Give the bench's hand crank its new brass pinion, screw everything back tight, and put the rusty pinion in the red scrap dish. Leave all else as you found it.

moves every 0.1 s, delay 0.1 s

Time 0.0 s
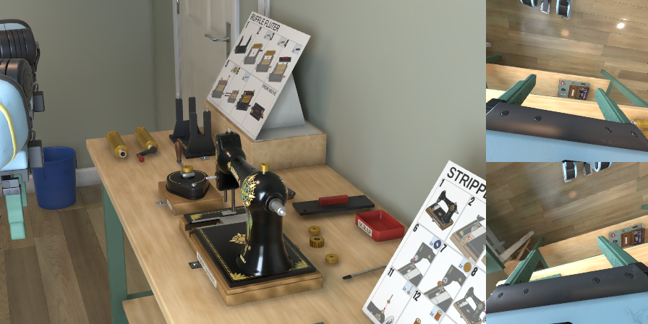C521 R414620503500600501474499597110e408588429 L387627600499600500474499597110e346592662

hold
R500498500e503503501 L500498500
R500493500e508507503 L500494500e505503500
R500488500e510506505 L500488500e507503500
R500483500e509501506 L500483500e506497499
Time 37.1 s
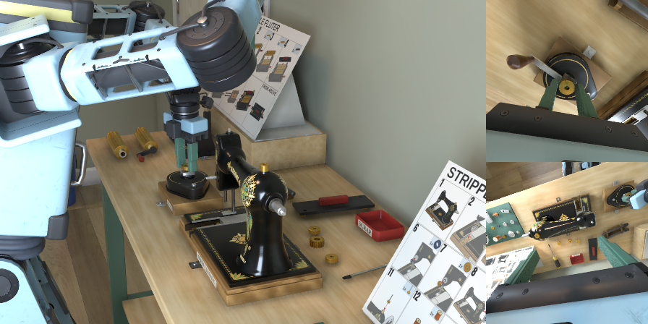C521 R497575579501600501470499595110e491556511 L465656650500600500551500414034e435580717

L500499500500552500500
L500500500500552500500
L500500500500551500500
L500500500500552501500e503491498
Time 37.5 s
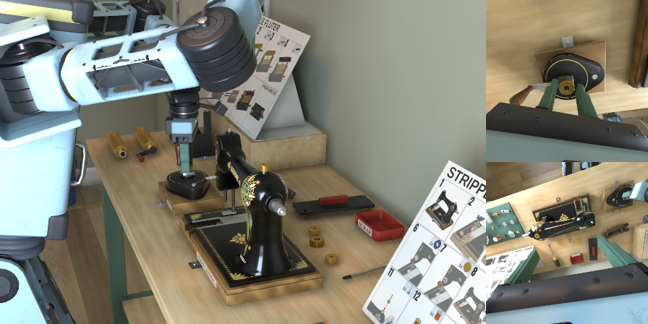C521 R497575579501600501470499595110e491556511 L465656650500600500475500403034e435578717

L500500500500552501500
L500500500500552500500
L500500500500551500500
L500500500500551500500e502492497
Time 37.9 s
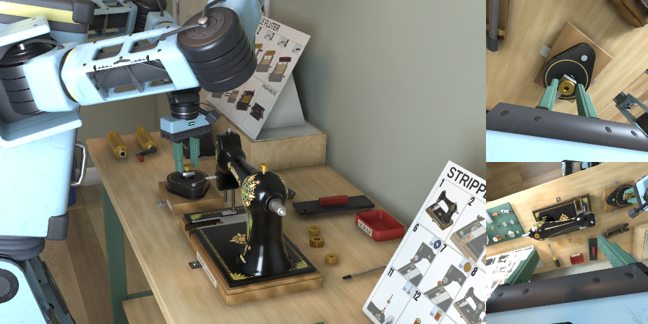C521 R497575579501600501470499595110e491556511 L465656650500600500413500450034e436575716

L500500500500552500500
L501499500500552500500
L500500500500552501500
L500500500500552500500
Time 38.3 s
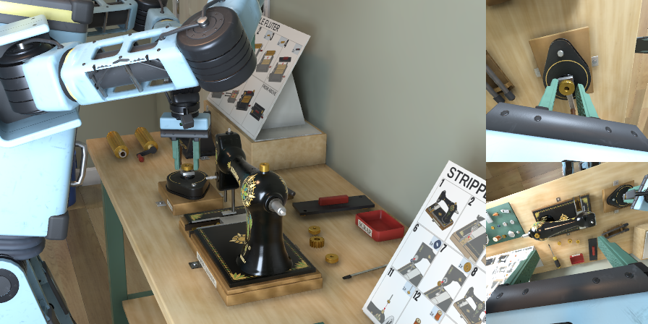C521 R497575579501600501470499595110e491556511 L465656650500600500404500527034e437572716

L500500500500551500500e502493497
L500500500500551500500
L500500500500552500500
L500500500500552500500
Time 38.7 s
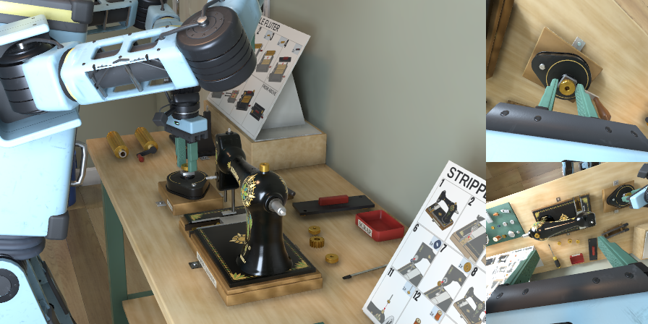C521 R497575579501600501470499595110e491555511 L465656650500600500452501587034e437570715

L500500500501552500500e503493497
L500500500501551501500
L500500500500548501500
L500499500500529500500
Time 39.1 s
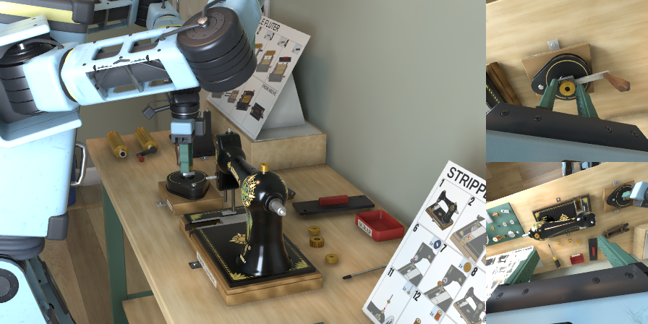C521 R497575579501600501470499595110e491556511 L465656650500600500527500596034e438568714

L499500500500510500500
L500500500
L500500500500500500466
L500500500
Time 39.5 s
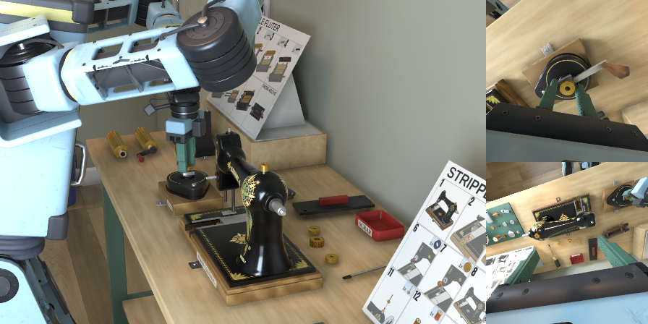C521 R497575579501600501470499595110e491556511 L465656650500600500535500594030e438568714

hold
hold
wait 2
L500500499500478500500e500500500
L500500499500456500500
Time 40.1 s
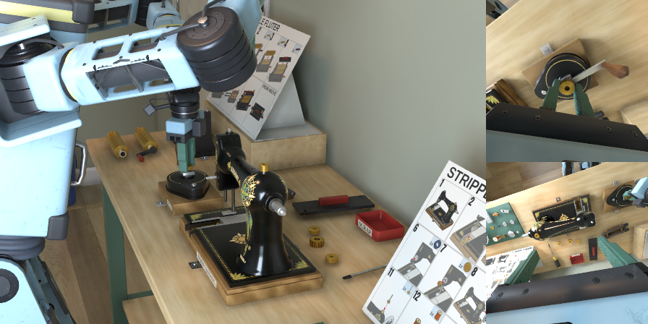C521 R497575579501600501470499595110e491556511 L465656650500600500522500597027e438568714

L500500499500450500500
L500500499500449499500e499504502
L500500499500448499500
L500500499500449500500
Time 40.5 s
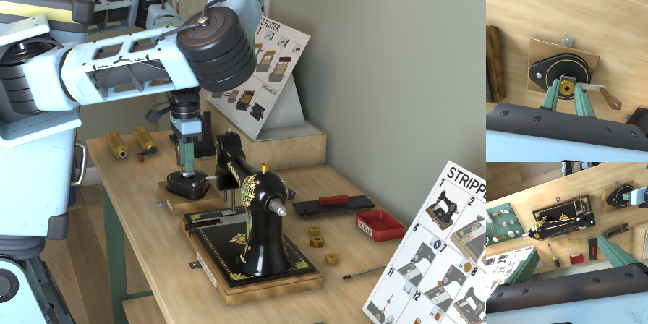C521 R497575579501600501470499595110e491556511 L465656650500600501448500585027e438570715

L500500499499449500500e499504502
L500500499499449499500
L500500500500449499500
L500500500500449499500e498505502
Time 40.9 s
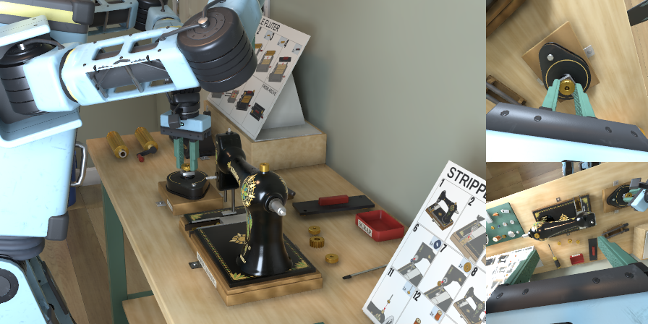C521 R497575579501600501470499595110e491556511 L465656650500600500403500524027e437572715

L500500500500449499500
L500500500500449499500
L500500500500450499500e498504502
L500500500500450499500
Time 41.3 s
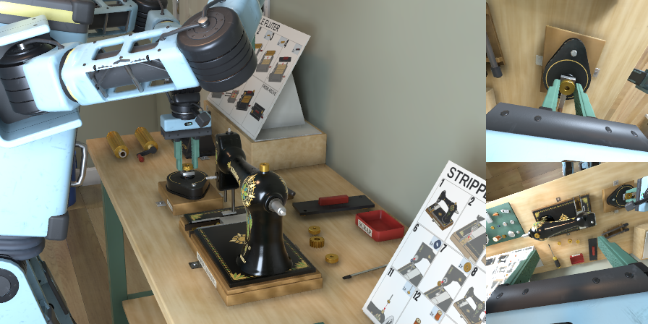C521 R497575579501600501470499595110e491556511 L465656650499600500414499449027e436574716

L500500500500449499500
L500500500500449499500e499505501
L500500500500450499500
L500500500500449499500
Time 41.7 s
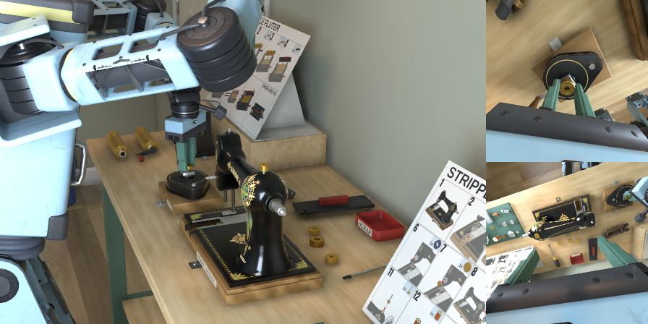C521 R497575579501600501470499595110e491556511 L465656650500600500474500403027e436577717

L500500500500449500500e499505500
L500500500500450500500
L500500499500449500500
L500500499500449500500
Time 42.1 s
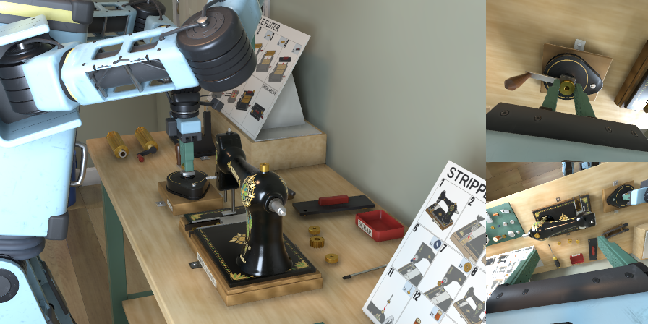C521 R497575579501600501470499595110e491556511 L465656650500600500550500413027e435580718

L500500499500449500500e499505500
L500500499500449500500
L500500500500450500500
L500500500500453500500e499506501
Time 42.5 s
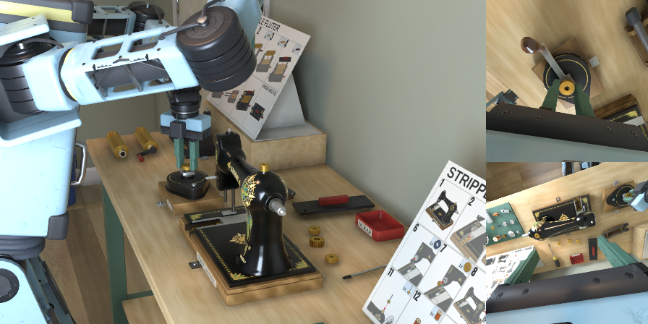C521 R497575579501600501470499595110e491555511 L465656650500600500596500473027e434583718

L500498500500471500500
L500495500500490500500
hold
hold
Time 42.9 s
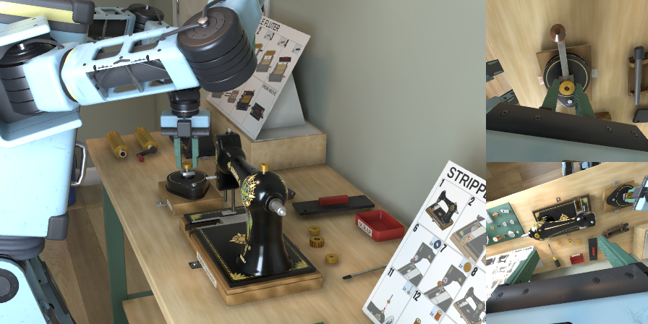C521 R497575579501600501470499595110e491556511 L465654650500600500600500498027e434583718

hold
L500491500500508500500
L503483500500517500500
L515485500500527500500
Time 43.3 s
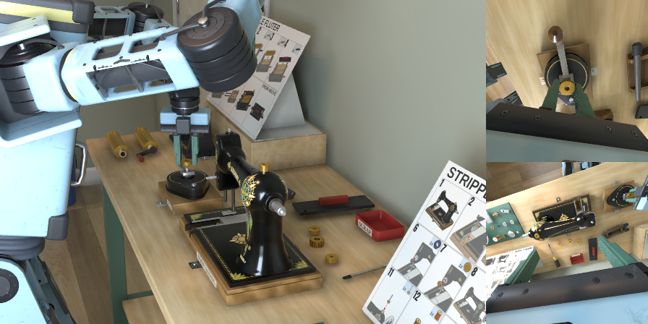C521 R497575579501600501470499595110e491556511 L466651650500600500599500486027e434581718

L528492501500536500500
L537498502500540500500
L540503502500541500500
L540506502500541500500e514498483
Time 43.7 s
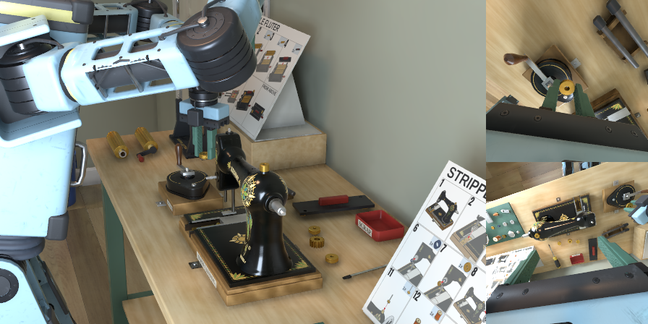C521 R497575579501600501470499595110e491556511 L481649651499600500575500434027e439579714

L538508502500541500500
L533513502500541500500
L526520501500542499500
L517527501500542499500
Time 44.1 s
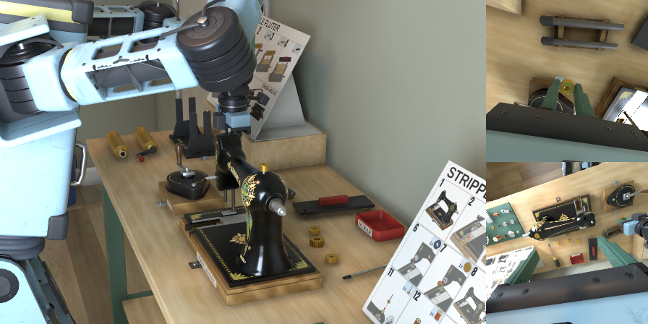C521 R497575579501600501470499595110e491556511 L495655652499600500521500402027e444581706

L510533501500541499500
L504536500500537500500
L501533499500531500500
L500524500500519500500
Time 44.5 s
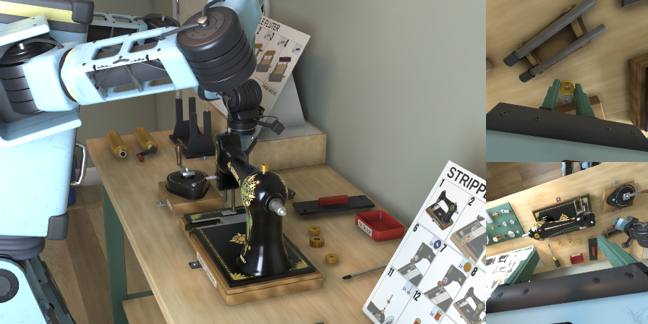C521 R497575579501600501470499595110e491556511 L498670652500600500466500406027e446589702

L499516500500508500500
L499508500
L499503500500501500511
L500501500500500500500
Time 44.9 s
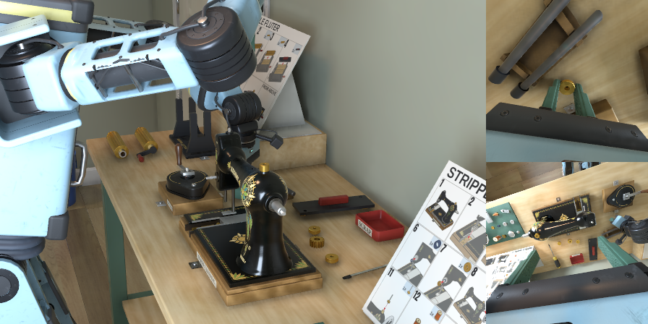C521 R497575579501600501470499595110e491555511 L498674652500600500459500409035e445591701

L500500500
hold
hold
hold
L500489500499502500500
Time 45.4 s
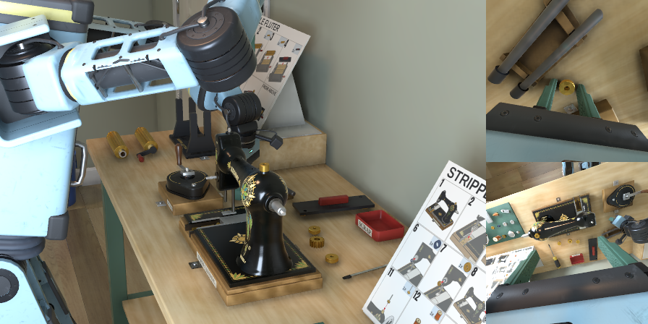C521 R497575579501600501470499595110e491556511 L498674652500600500460500408038e445591701

L500478500499505500506
L500465500498510499500
L496458499497516498500
L484460499496521498500e490476521
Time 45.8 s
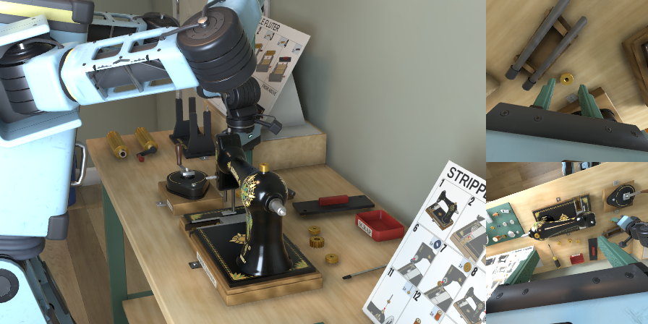C521 R497575579501600501470499595110e491555511 L497660652502600497446499416044e444584706

L471469499496523498500e484480525
L460480499496522497500e479488527
L455488498496520497500e477493527
L452495498496520497500
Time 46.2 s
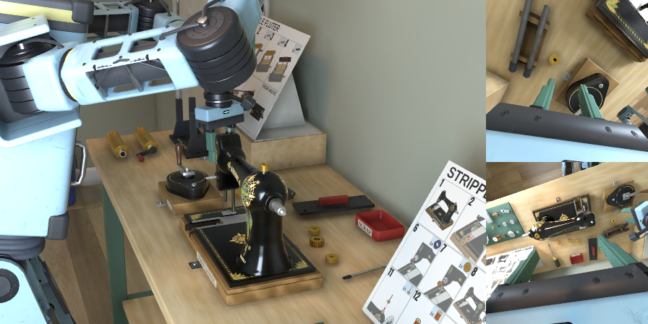C521 R497575579501600501470499595110e491556511 L481650651505599490421498439044e435577717

L454500498497520497500
L466510498497517497500
L480521499498514498500
L491523499499508499500
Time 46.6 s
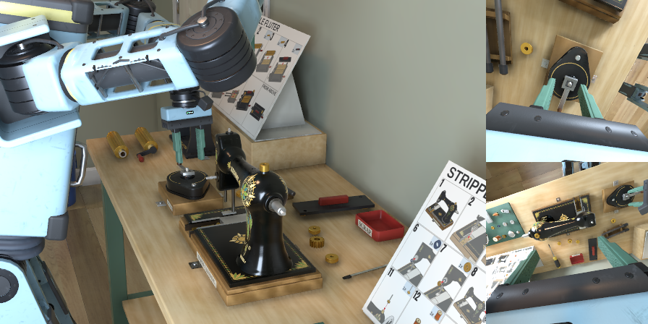C521 R497575579501600501470499595110e491556511 L466654650506599485408500462044e427580724

L498519499
L500511500
L500504501500500500460
L500500500500500500460
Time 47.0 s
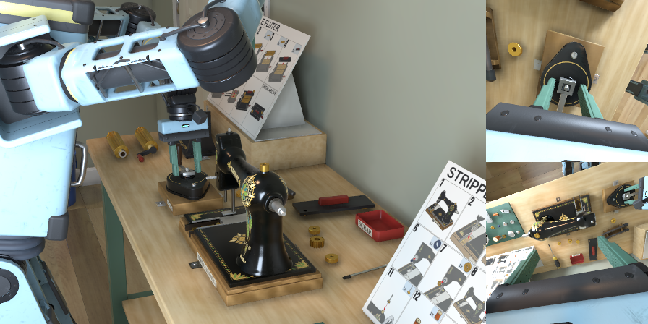C521 R497575579501600501470499595110e491556511 L465659650506599484407500464040e427584724

L500500500500500500460
hold
hold
hold
L500500500502500501500
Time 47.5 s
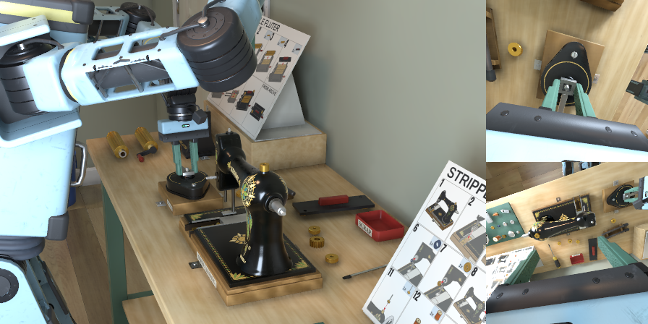C521 R497575579501600501470499595110e491556511 L465659650506599484407500464028e427584724

L500500500505500502500
L500499500508500503500
L500499500509500503500
L500499500508500503500e515492487
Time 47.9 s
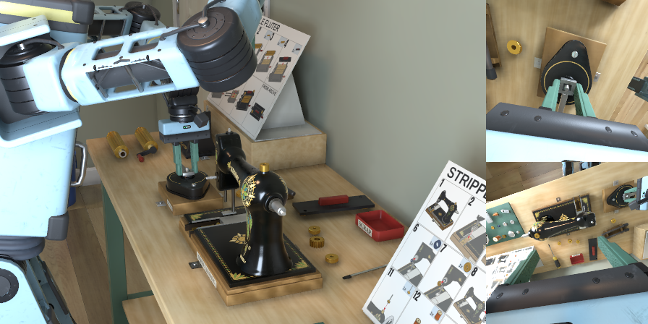C521 R497575579501600501470499595110e491556511 L465659650502600495407500464028e432582720

L500498500506500502500
L500493500503500501500
L500489500
L500485500
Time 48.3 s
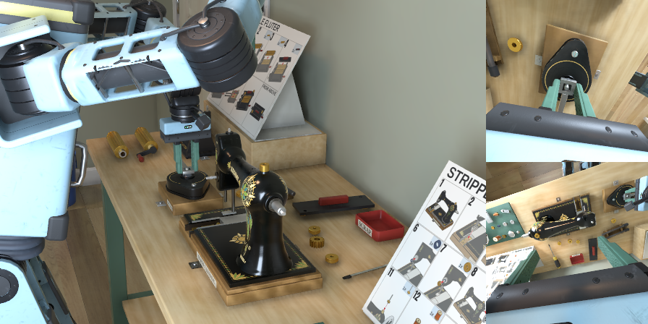C521 R497575579501600501470499595110e491556511 L465656650500600500407500464028e435579717

L498483499
L486483495
L472486491
L462494488
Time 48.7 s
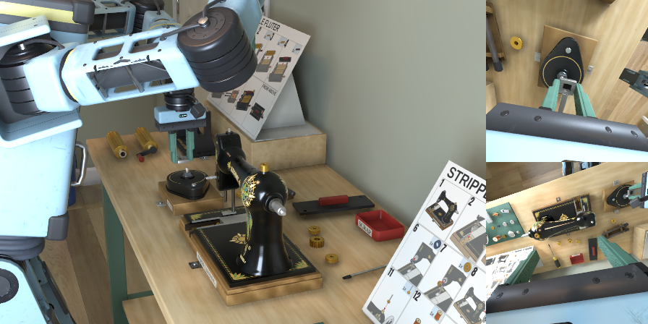C521 R497575579501600501470499595110e491556511 L459649648501600500407500464028e434576719

L457502486
L456510485e506510493
L460518486e507515490
L471529489e505524491
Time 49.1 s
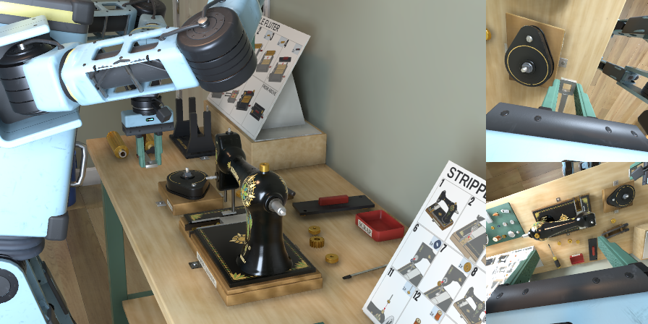C521 R497575579501600501470499595110e491556511 L440653641500600500407500464028e436581716

L482538493e502529492
L491540497e499528495
L498535500e498523497
L500525501e498515498
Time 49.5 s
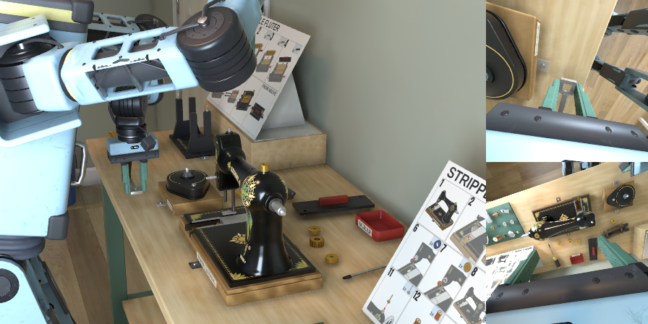C521 R497575579501600501470499595110e491556511 L436670640500600500407500464028e436592713

L500515500
L500507500
L500502500500500500512
hold
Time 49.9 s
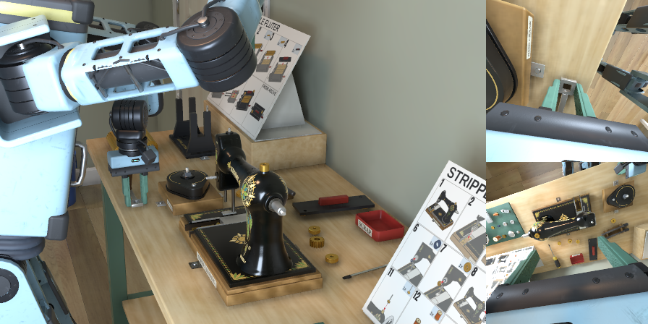C521 R497575579501600501470499595110e491556511 L435674640500600500407500464035e436595713

hold
L500500500
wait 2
L500489500500498500500
L501476500500494499506
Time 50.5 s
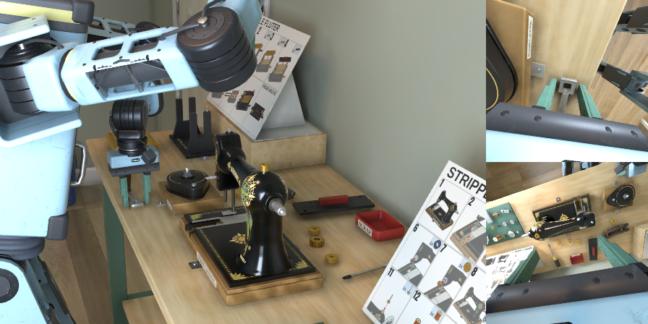C521 R497575579501600501470499595110e491556511 L435672640500600500407500463040e436594713

L502462500500486498500
L506455500500479497500e503478504
L521460499501474496500e505478500
L536471498501471496500e506484496
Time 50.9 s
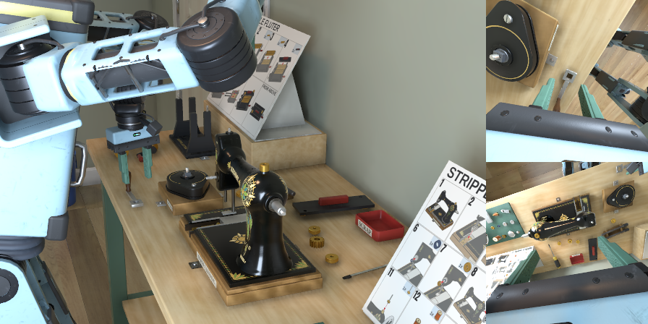C521 R497575579500600501470499595110e491556511 L440655640504600501422504438046e437586715

L547484497500473496500e507490494
L550495497499476496500e508497491
L553498497499477496500
L553498496499477495500
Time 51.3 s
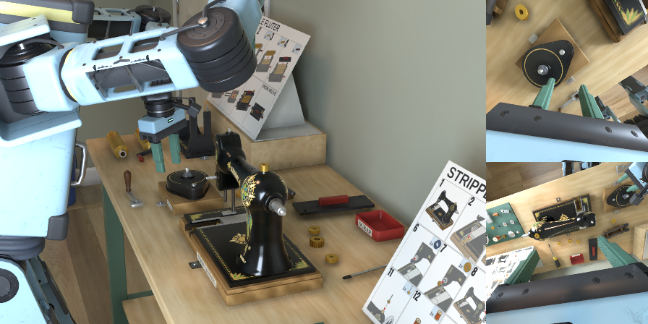C521 R497575579501600501470499595110e491555511 L462651639509600503452507412046e440583711

L552499496499477495500
L552500497498478495500
L553500497498478495500
L553500497498478495500
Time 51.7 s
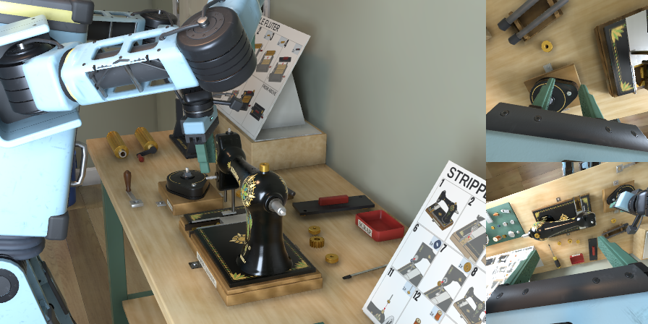C521 R497575579501600501470499595110e491556511 L485650637514599505486507401046e445585704

L552499496497478495500e513500478
L552499496497478495500
L552499497497478494500
L549500497497479494500
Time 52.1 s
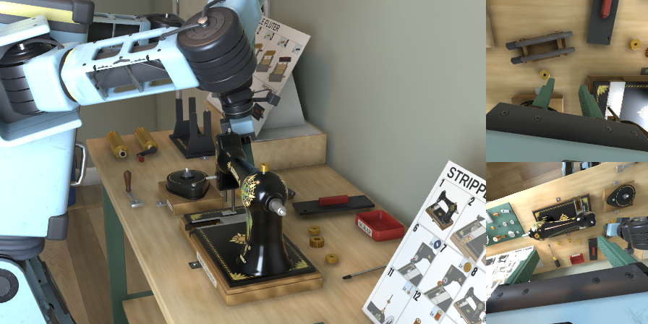C521 R497575579501600501470499595110e491556511 L508650636519598507521503402046e451586693

L539500498498484496500
L527500498498489497500
L514501499499494497500
hold
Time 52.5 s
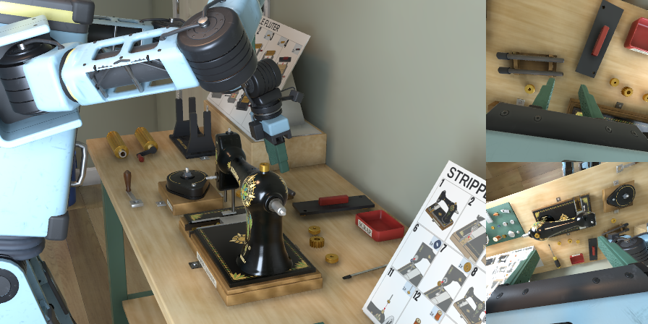C521 R497575579501600501470499595110e491556511 L521650636522597508539499408046e454587685

hold
L500500500
hold
B501498500
B502495500
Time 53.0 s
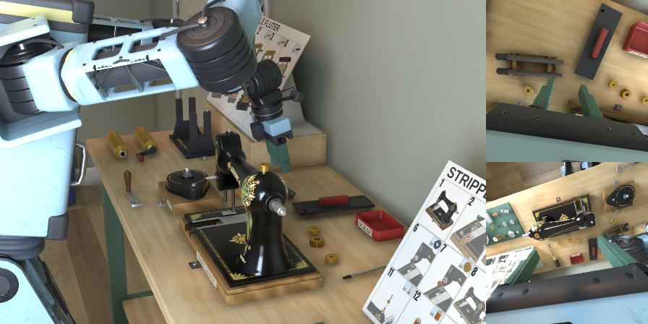C521 R497575579501600501470499595110e491556511 L521650636523597508539499408046e454587684

B503491501
B504488501
B505485501
B507481501
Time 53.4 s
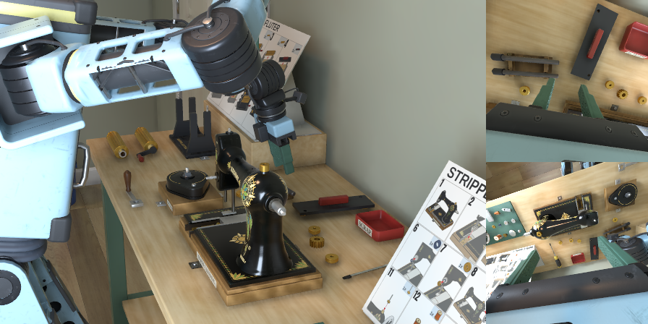C521 R500575576501600501470499595110e494556507 L524650632523597508539498408046e457587680

B508478501
B509476501
B510473501
B511470502
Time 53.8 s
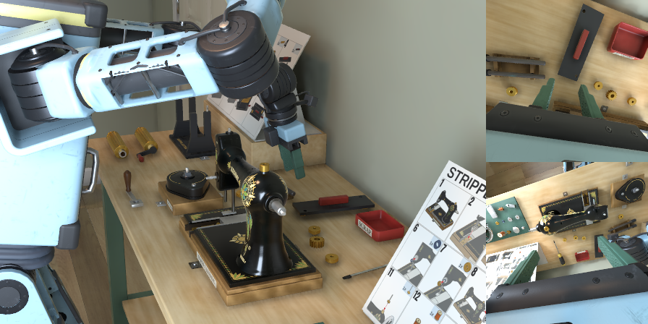C521 R507575568501600501469499595110e502556498 L530650624523597508539499408046e464587672

B512468502
B512467502
B513466502
B513464502
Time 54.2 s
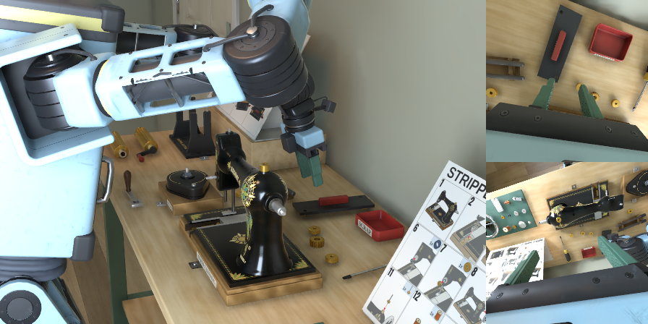C521 R517575556501600501469499595110e512556487 L540650613523597508539499408046e473587660

B514462502
B514462502
B514462502
B514462502
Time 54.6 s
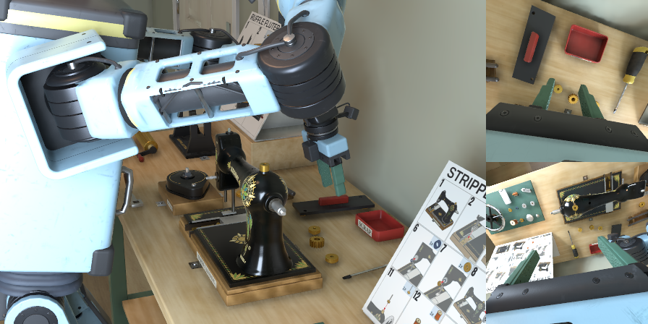C521 R528575543501600501468499595110e524556473 L551650600522597508540499408046e484587646

B514463502
B513464502
B513464502
B513465502
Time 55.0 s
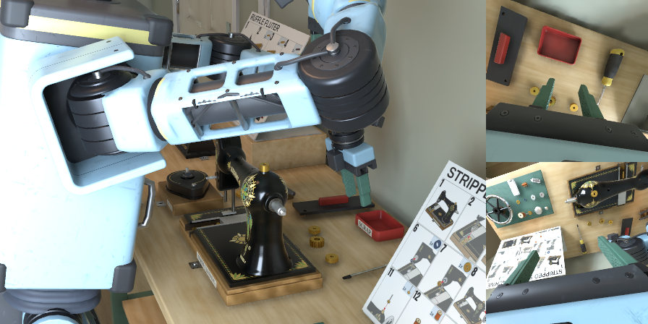C521 R539575530501600501468499595110e536556460 L561650587522597508541499409046e494587633

B512467501
B511470501
B510472502
B509474502
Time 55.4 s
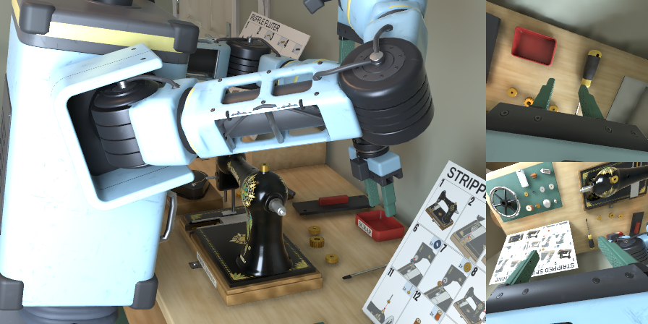C521 R549575519500600501467499594110e545556449 L571650576522597509541499409046e503587622

B509477501
B508479501
B506482501
B505486501
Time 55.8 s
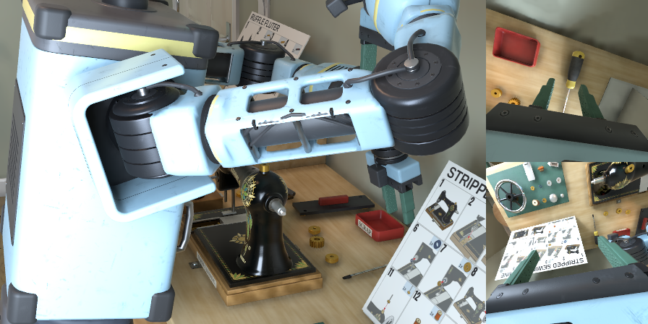C521 R556575511500600501467499594110e552556442 L578650568522597509541499409046e509587614

B504490500
B503493500
B501496500
hold
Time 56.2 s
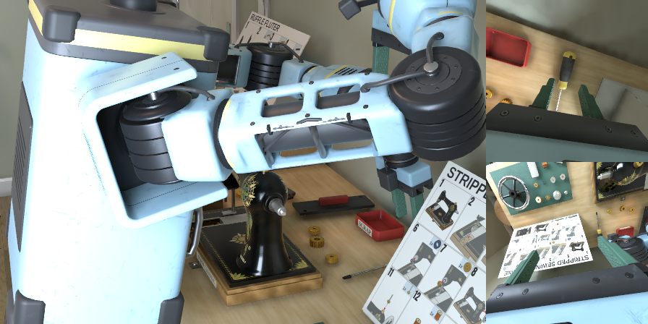C521 R559575508500600501467499594110e554556439 L580650565522597509542499409046e512587612

hold
hold
hold
hold
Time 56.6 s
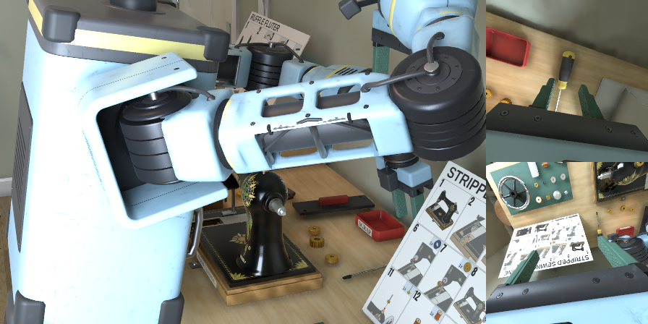C521 R558575508501600501467499594110e554556439 L580650565522597509542499409046e512587612

hold
hold
hold
L497509499499501504495
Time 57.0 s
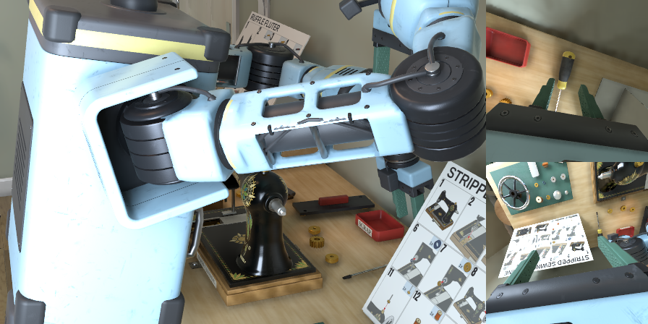C521 R558575508501600501467499594110e554556439 L580650565522597509542499409046e512587612

L493520499497501508500
L490530498496501511500
L488535498495502513500
L490536498496502511500
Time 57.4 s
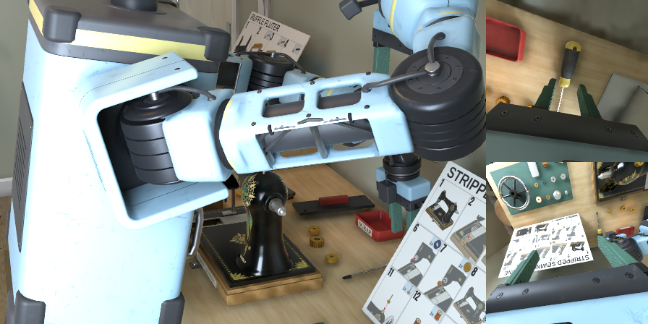C521 R559575508501600501467499594110e554556439 L576662564507600502540500408041e511594608

L495531499498501507500
L498524499
L499519500499500501500
L500510500
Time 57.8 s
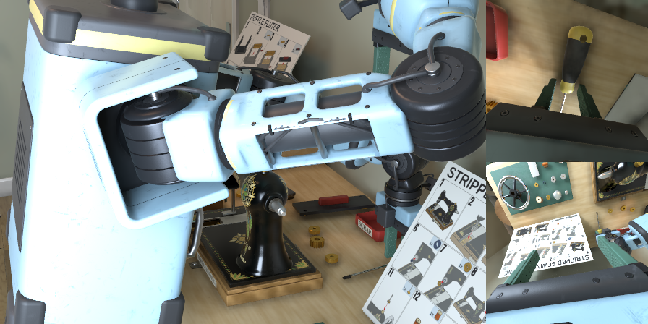C521 R559575508501600501467499594110e554556439 L575673564500600500539500408041e511600603

L500503500
L500500500
L500500500501500500460
hold
hold
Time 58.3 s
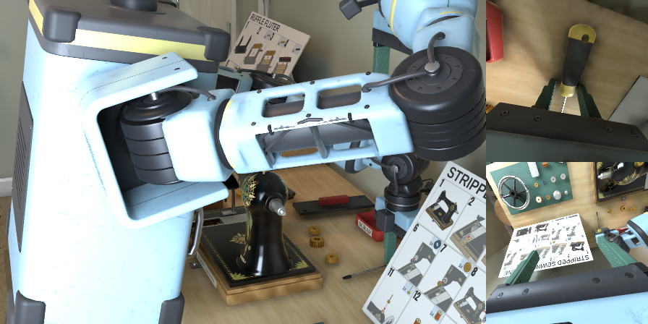C521 R558575508501600501467499594110e554556439 L575674563500600500539500408030e511600602

hold
hold
hold
L500490500498502499500
L500478499496505499500
